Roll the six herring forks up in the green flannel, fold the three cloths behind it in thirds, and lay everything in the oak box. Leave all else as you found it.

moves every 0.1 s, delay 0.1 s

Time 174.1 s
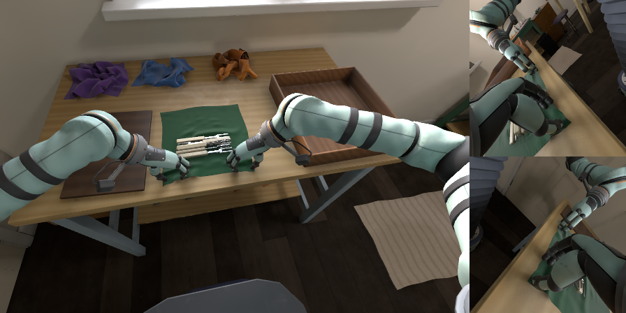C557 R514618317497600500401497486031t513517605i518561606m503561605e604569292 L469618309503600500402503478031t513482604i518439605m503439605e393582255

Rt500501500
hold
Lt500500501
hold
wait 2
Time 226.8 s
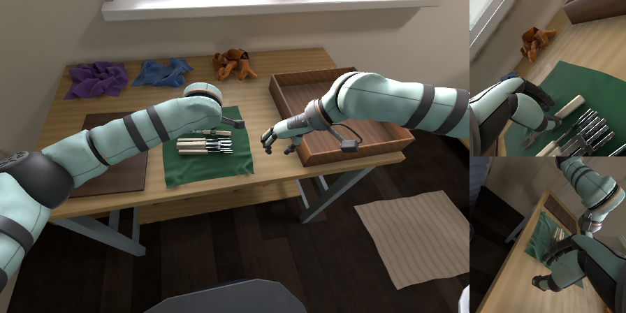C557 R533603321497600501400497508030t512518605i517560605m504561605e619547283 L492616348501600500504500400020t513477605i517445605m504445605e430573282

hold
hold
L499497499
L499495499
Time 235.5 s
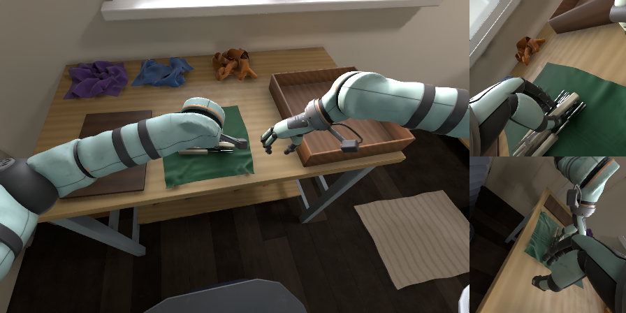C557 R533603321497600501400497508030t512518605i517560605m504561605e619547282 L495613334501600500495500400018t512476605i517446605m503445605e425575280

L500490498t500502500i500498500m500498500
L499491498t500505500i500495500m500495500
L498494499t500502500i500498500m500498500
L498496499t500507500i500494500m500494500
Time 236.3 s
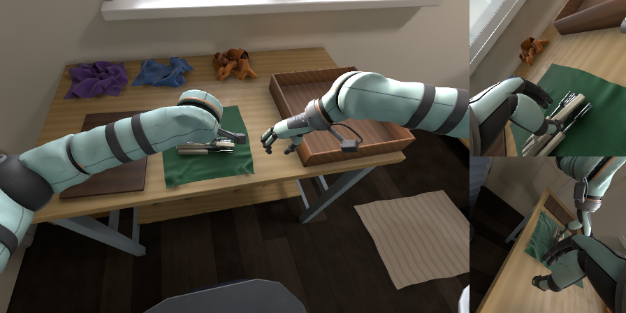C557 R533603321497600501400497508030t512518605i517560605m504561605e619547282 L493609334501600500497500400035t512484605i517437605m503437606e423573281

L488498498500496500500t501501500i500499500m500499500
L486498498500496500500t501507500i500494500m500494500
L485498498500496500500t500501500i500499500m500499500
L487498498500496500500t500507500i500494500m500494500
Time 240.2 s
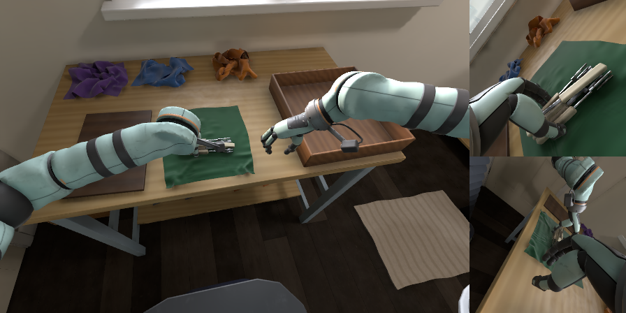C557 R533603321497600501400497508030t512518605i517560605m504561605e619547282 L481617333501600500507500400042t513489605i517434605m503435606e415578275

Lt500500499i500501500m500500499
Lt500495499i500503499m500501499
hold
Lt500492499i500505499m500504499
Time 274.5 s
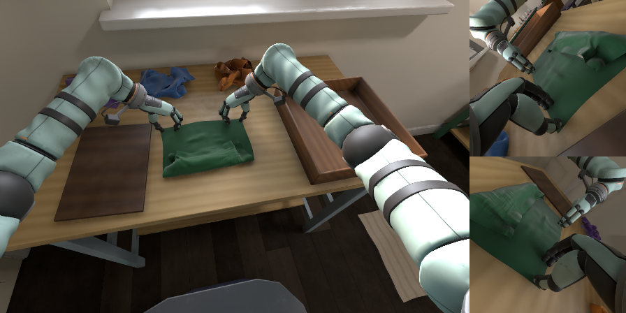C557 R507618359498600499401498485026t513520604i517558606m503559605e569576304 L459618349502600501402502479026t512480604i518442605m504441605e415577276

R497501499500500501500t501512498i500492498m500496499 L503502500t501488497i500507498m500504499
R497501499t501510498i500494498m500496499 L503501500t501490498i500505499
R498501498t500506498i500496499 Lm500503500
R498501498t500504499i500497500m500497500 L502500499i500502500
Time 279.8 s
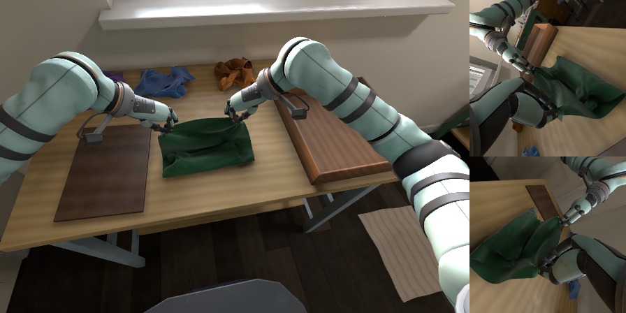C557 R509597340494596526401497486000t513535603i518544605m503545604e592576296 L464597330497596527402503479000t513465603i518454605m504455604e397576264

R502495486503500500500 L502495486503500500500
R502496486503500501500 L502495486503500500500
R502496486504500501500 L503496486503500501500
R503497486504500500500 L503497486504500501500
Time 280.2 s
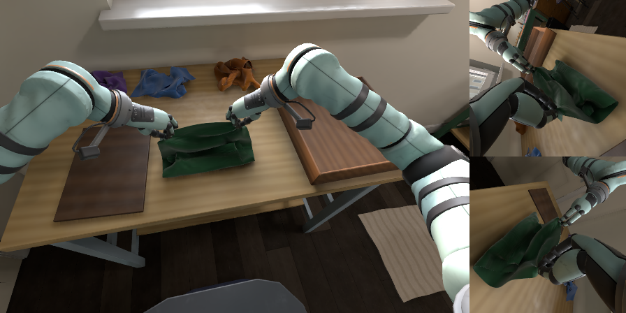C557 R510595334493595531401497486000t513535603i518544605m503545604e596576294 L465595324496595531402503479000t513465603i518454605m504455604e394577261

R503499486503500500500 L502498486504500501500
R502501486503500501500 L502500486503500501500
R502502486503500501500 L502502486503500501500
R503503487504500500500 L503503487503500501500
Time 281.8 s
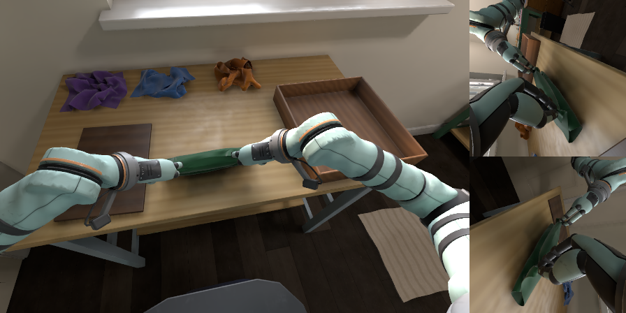C557 R513606316491587549401497485000t513535603i518544605m503545604e606589278 L469606306492587549402503479000t513465603i518454605m504455604e390589245

R501511495502500500500 L500511495502500501500
R501509496 L501509497
R500506498 L501506498
hold
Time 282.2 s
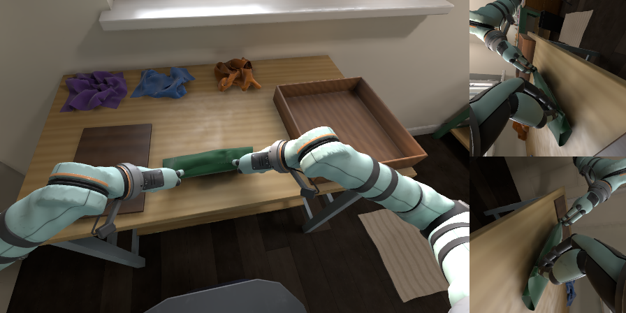C557 R514611315490586550401498485000t513536603i518544605m503545604e606592274 L469611304491586551402503479000t513465603i518454605m504455604e391593241

hold
hold
R500499498503500500500 L500500498502500500500
R501501497505500501500 L500501498505500501500
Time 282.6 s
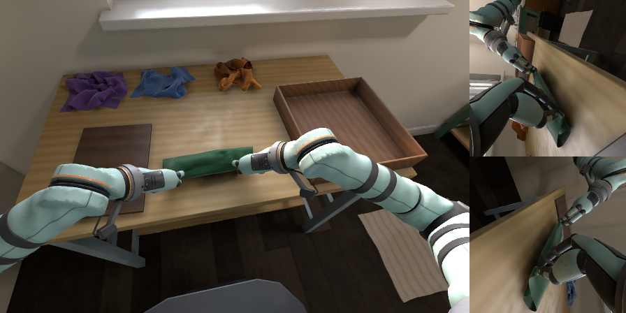C557 R514612315491586551401498485000t513536603i518544605m503545604e606593274 L469612304491586551402503479000t513465603i518454605m504455604e392594240

R501502497507500501500 L500502497507500502500
R500502497509500501500 L501502497508500502500
R500504497509500502500 L501503497509499502500
R500504498509500502500 L500504498509499502500
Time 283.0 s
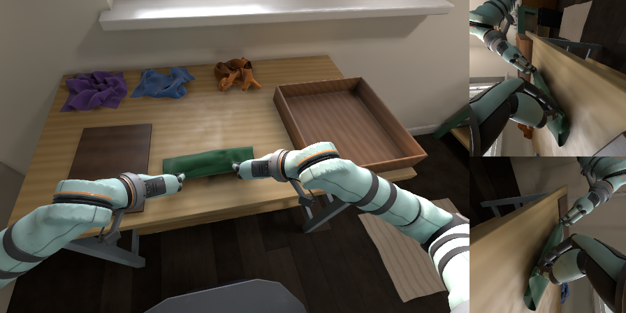C557 R514613314489579560401498485000t513536603i518544605m503545604e606596269 L469613304489579560402503479000t513465603i518454605m504455604e392597236

R500504498509501501500 L500505499509500502500
R500505498509501501500 L500505499509500502500
R500504499507500501500 L500504498507500501500
R500502499505500501500 L500502498505500501500
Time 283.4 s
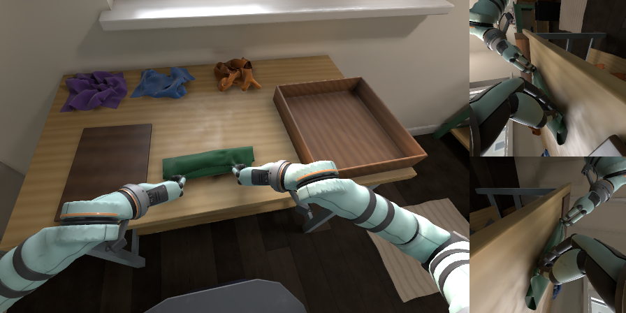C557 R514616314488571570401497486000t513536603i518544605m503545604e607601262 L469616304487571570402503479000t513465603i518454605m504455604e394601230

hold
hold
hold
hold
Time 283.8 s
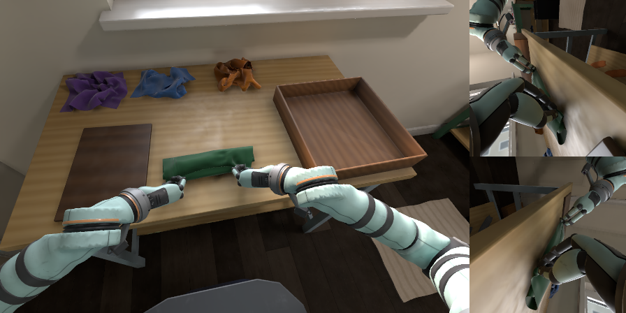C557 R514616314488568572401497485000t513536603i518544605m503545604e607602259 L469616304486568572402502479000t513465603i518454605m504455604e395602228

hold
R501499499t501506498i499494498 Lt500494498m500501500
R502499500t501501500i499499499m500501501 L499499499t500499500i500501499m500498501
R502499500t500492501i500507500m500507501 L498499499t500507501i500494500m500493501
R503498499t500494502i500505500m500505501 L497499498t500507502i500495501m500495501
R503498499t501487501i500511500m500509500 L497498498t500514502i500489501m500491501
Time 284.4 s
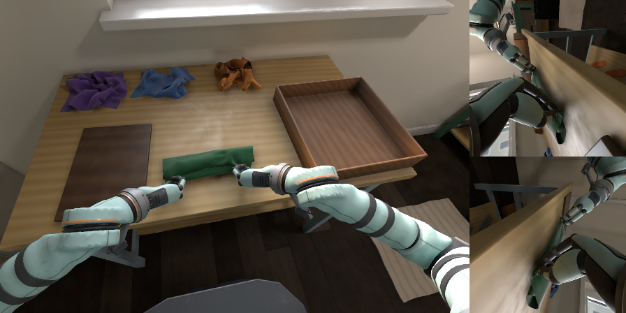C557 R514616314487568572401497485000t512534603i517546605m503546605e607601259 L468616304486568572402502479000t513466603i518454605m503453605e394602227

R503499499t500495501i500504500m500503500 L498498498t500506501i500496500m500497500
R503499499t500492500i500508500m500507500 L498499498t500508500i500493500m500493500
R503498499t500498500i500502500m500502500 L497499498t500501500i500499500m500499500
R503498498499500500500t500494500i500506500m500507500 L497498497499500500500t500506500i500494500m500494500
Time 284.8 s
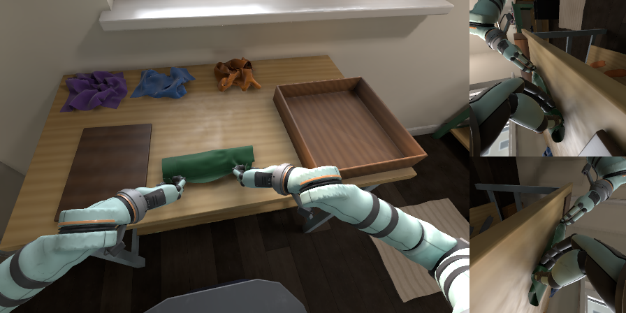C557 R516616314488568572401497485016t513525604i518554605m503553605e608601258 L467616303486568572402503479017t513476605i518446605m503446605e393602226

R503497496498500499500t500498500i500502500m500502500 L498498495498500500500t500502500i500498500m500498500
R504497495497500499500t500495500i500505500m500505500 L498497494497500499500t500505500i500495500m500495500
R504496495495500499500t500498500i500502500m500502500e503496503 L498496493495500499500t500502500i500499500m500498500
R504495497494500499500t500496500i500504500m500504500e503494507 L497495495494500499500t500504500i500497500m500496500
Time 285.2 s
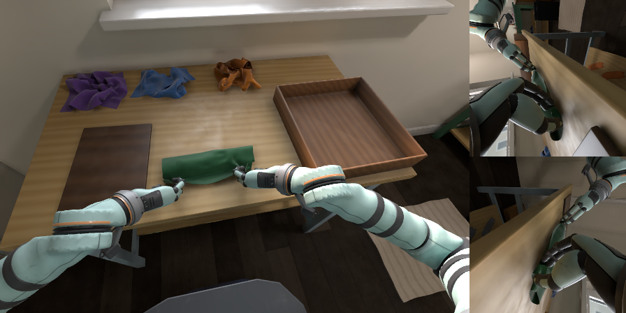C557 R517616313488570570401498485025t513521604i518558605m503558605e610599259 L466616302487570570402503479026t513480605i518441605m503442605e392600226

R504494499493499499500i500502500m500502500e504490512 L496494498493500498500t500502500m500498500
R504492500490499499500t500497500i500502500m500503500 L496492499491500498500t500503500i500497500m500497500
R504490501489500498500t500497500i500502500 L496490500489500498500
R503489501487500498500 L496489500487501497500
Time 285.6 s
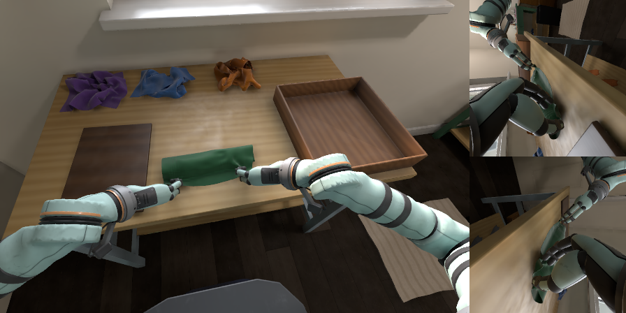C557 R519614312489578561401498485031t512517604i518562605m503562605e612595263 L465614300488578561402502478032t513483605i518438605m503438605e389596230

R503487502485500498500m500501500 L496487500485501496500i500499500m500499500
R504484502483500498500 L496485501483500496500t500501500e493477522
R504484502483499498500 L496484501483500496500e495478521
R502490501489499498500 L498489500490501498500
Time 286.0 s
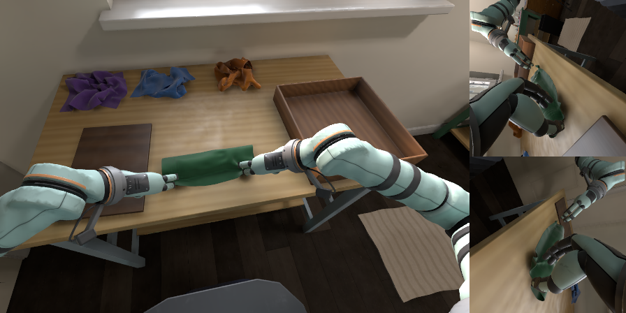C557 R521609312491590542401497486035t512515604i518563605m503563605e613585274 L463609300493590542402503478035t513484605i518437605m503437605e385586238

hold
L500498498499500500500
hold
hold
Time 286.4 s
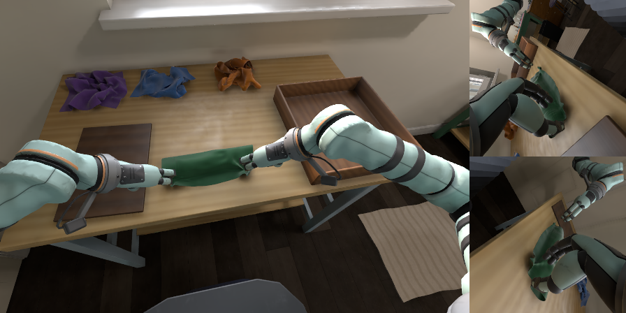C557 R521607312493594533401498485035t512515604i518563605m503563605e613580277 L462607300495594534402502479036t513485605i518437605m503436605e384582241

hold
hold
R500498499 L500499500
hold
hold
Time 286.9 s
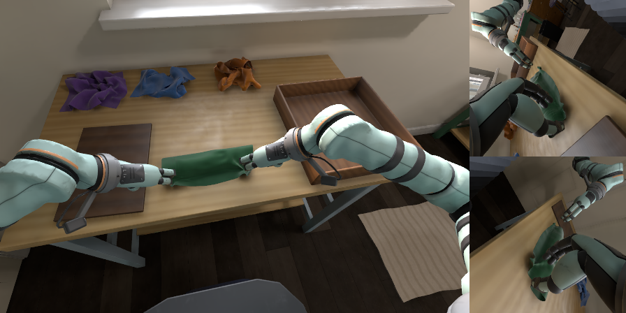C557 R521607312493594533401498485035t512515604i518563605m503563605e613580277 L462607300495594533402502479036t513485605i518437605m503436605e384582242

hold
R497497500499504500500t500498500i500502500m500502500 L497497499499498499500
R494496501497508500500t500497500i500503500m500503500 L494495499498495499500
R490495502495511500500t500496500i500504500m500504500 L490492499496492499500
R487493503494514500500t500498500i500502500m500502500 L487490499495491499500
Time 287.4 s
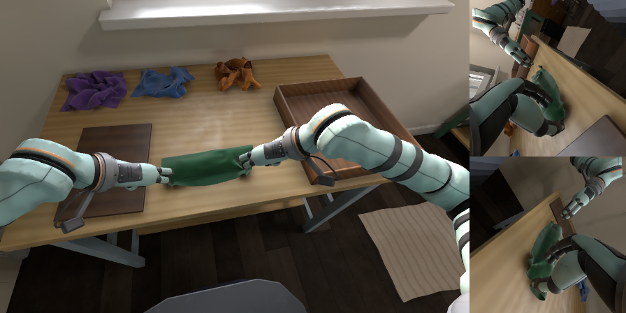C557 R520606313495595531400497491038t512514604i518565605m503565605e612580279 L461606300495595532403503475036t513485605i518437605m503436605e383581241

R486493503493515500500t500496500i500504500m500504500 L486490499495490498500
R486494503493515501500t500498500i500502500m500502500 L485490500495490498500
R486495503494516501500t501495500i500505500m500505500 L486491500495490498500
R487495503495516501500t501498500i500502500m500502500 L487491500496490498500
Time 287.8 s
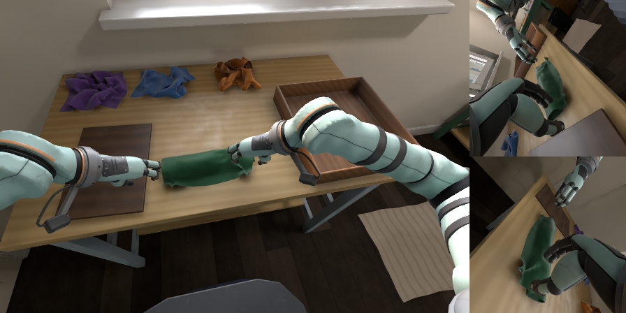C557 R514604314500598522401497513045t512511604i518568605m503569605e605580285 L455603300493597523408503461036t513485605i518437605m503436605e380576239

R487496503495515502500t500495500i500505500m500505500 L487491500496491498500
R487497502495516502500t500498500i500502500m500502500e482506509 L487492500496492498500
R487497502496516501500t500495500i500505500m500504500e481507508 L487493501497492498500
R487498502497516502500t500498500i500502500m500502500e481505508 L487493501497491498500
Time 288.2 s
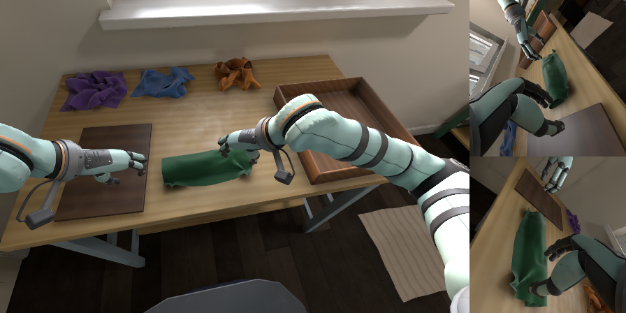C557 R508603316503599513407498537053t513507604i518573605m503573605e598581290 L449599300493598516414503448036t513485605i518437605m503436605e376571237

R487498502498516502500t500495500i500504500m500504500 L488493501497491498500
R487499502498516502500t500498500i500502500m500502500 L489493501497492498500
R486499502498516502500t500495500i500504500m500504500 L489494501497493498500
R487500501498516502500t500497500i500502500m500502500 L489494502498493498500
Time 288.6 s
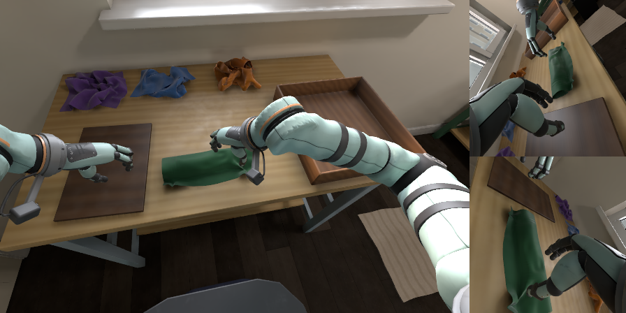C557 R502603317503600508419497559060t513503605i518576605m503576605e590583293 L444597301495599510422503437036t513485605i518437605m503436605e374567234

R487500501498516501500t500496500i500504500m500504500 L488494502498493499500
R487501501498517501500i500502500 L489495502497493499500
R487502501498517502500t500497500i500503500m500504500 L489495503497493498500
R487503501499516502500i500502500 L489495503498493498500e499499497
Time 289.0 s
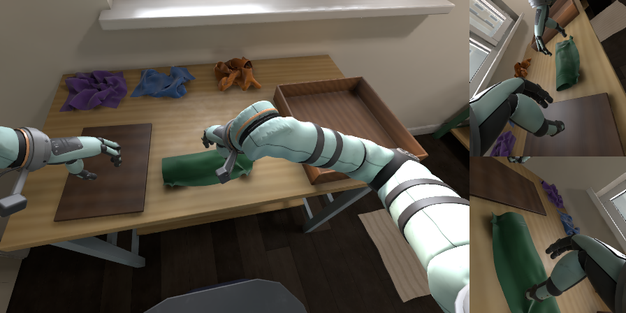C557 R496604318502600504436499577068t513499605i518580605m503580605e581584297 L438595302497600506429502429036t513485605i518437605m503436605e373563231

R487503501499516501500t500497500i500503500m500503500 L490495503498493499500
R487503501499517501500i500503500 L490496503498493499500
R487504500499517501500t500498500m500502500 L490496503498494499500
R488504500499516501500t500498500 L491496503499495499500
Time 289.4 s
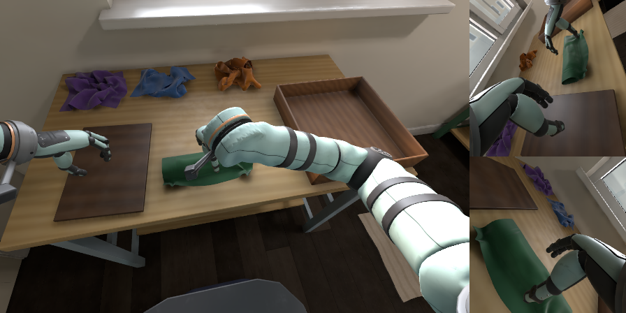C557 R490606318501600501458499591074t512496604i518583605m503583605e571586298 L434594303499600502437501422036t513485605i518437605m503436605e372562230

R490503500500513501500 L493496503499495499500
R493502500500509501500 L496497502499496500500
R497501499500505500500 L499498501
R500499499
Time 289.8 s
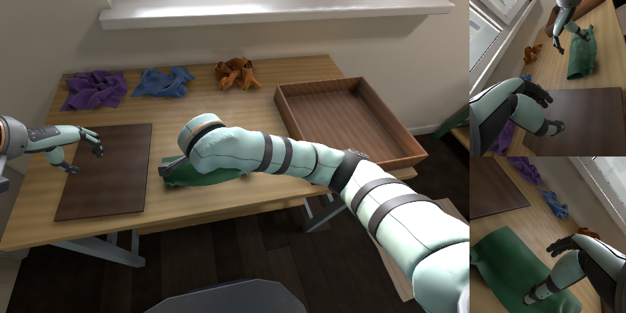C557 R486608319500600500477500597077t512494604i518584605m503584605e562588297 L430593305500600500443500418036t513485605i518437605m503436605e372560229

hold
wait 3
L501498499
R502499499
hold
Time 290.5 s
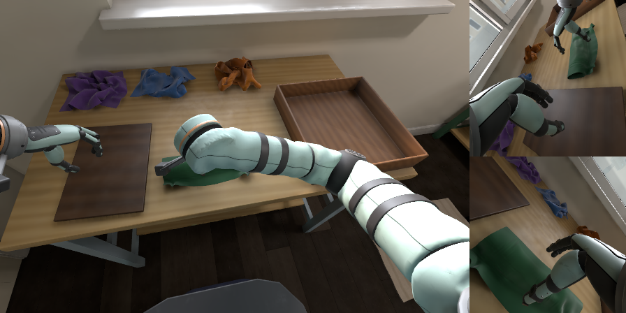C557 R485608319501600500478500598077t512494604i518584605m503584605e561588297 L430593305500600500443500418036t513485605i518437605m503436605e372560229

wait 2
R501499500t500504500i500497500
R501502500t500505501i500497501m500498500
R501504500t500504500i500496500m500495500
R501504501t500503500i500496500
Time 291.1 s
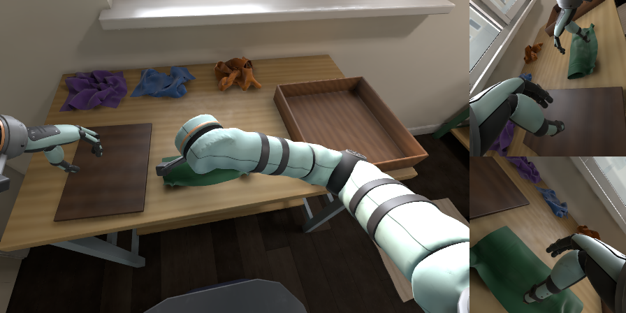C557 R485609319501600500478500598073t513497605i518582606m503584605e562588297 L430593305500600500443500418036t513485605i518437605m503436605e372560229

R501503501i500497499m500495500
R500503500t500503499i500497499
R500503499t500501500i499500500m500499500
R501503499t500506500i500496500m500497500
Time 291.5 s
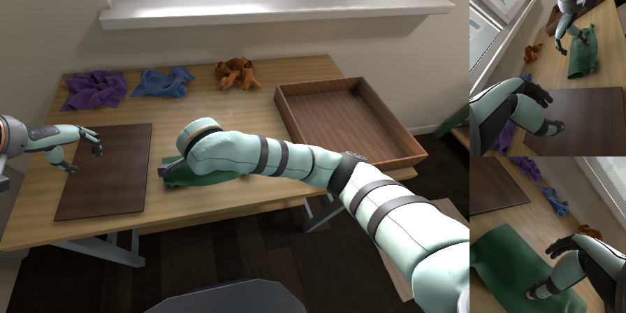C557 R485611320501600500478500598065t513500605i518578605m503578605e562589297 L430593305500600500443500418036t513485605i518437605m503436605e372560229

R502503499t500501500i500499500m500499500
R501504499
R501503499i500501500
R501503499
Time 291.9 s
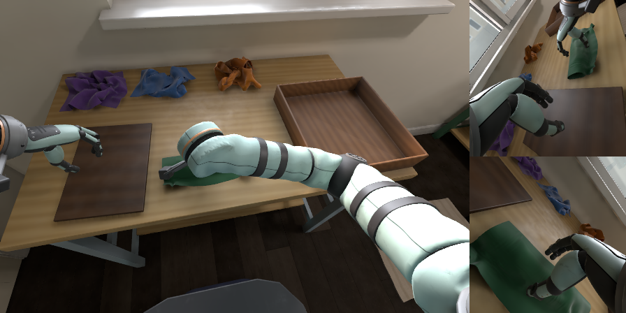C557 R485614320501600500478500598060t513503605i518576605m503576605e563590296 L430593305500600500443500418036t513485605i518437605m503436605e372560229

R501503499
R501503499
R501502499
R501502499
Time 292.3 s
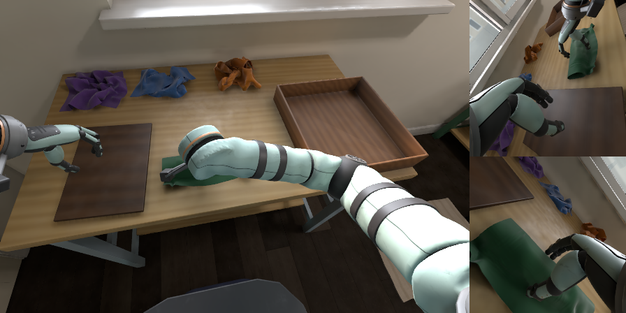C557 R485616320501600500478500598061t513502605i518577605m503576605e563591296 L430593305500600500443500418036t513485605i518437605m503436605e372560229

R501501499
R501500499
hold
hold
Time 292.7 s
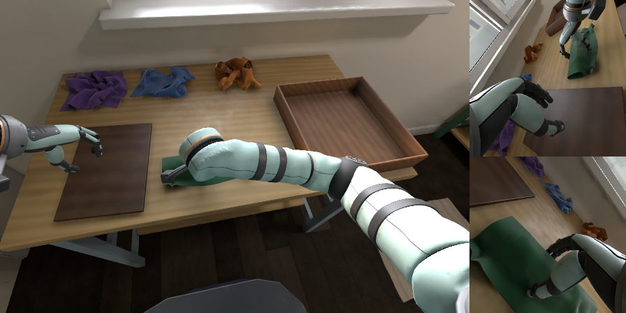C557 R485617320501600500478500598061t513502605i518577605m503577605e563591295 L430593305500600500443500418036t513485605i518437605m503436605e372560229

Rt500502500i500497500m500498500
R501498498t500508500i500492500m500492500
Rt500512500i500487500m500488500
Rt500511500i500488500m500488500
Rt500506500i500496500m500493500
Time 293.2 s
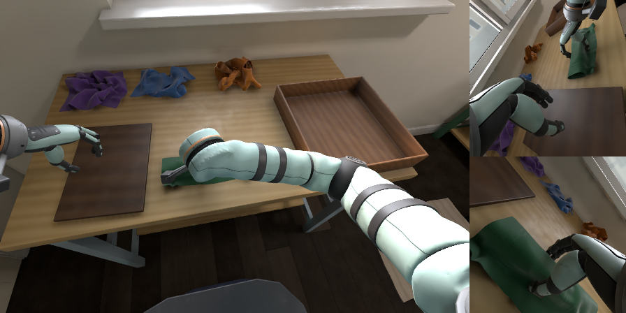C557 R485617319501600500478500598045t513510605i518568605m503568605e563591295 L430593305500600500443500418036t513485605i518437605m503436605e372560229

Rt500507499i500496499m500498499
Rt501515498i500491499m500496499
Rt501521496i500487498m501493498
hold
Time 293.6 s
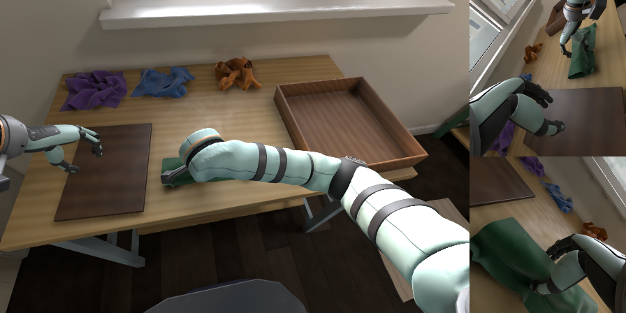C557 R485617319501600500478500598043t513511604i518567605m503567605e563591295 L430593305500600500443500418036t513485605i518437605m503436605e372560229

Ri499486498
Ri499486498
hold
Rm500492499
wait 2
Rt502521496m500492498
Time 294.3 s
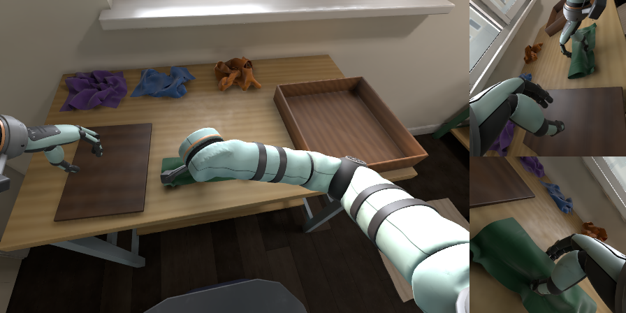C557 R485617319501600500478500598042t513511604i518566605m504567605e563591295 L430593305500600500443500418036t513485605i518437605m503436605e372560229

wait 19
R501499499
R501498499
R501497499
R501496499
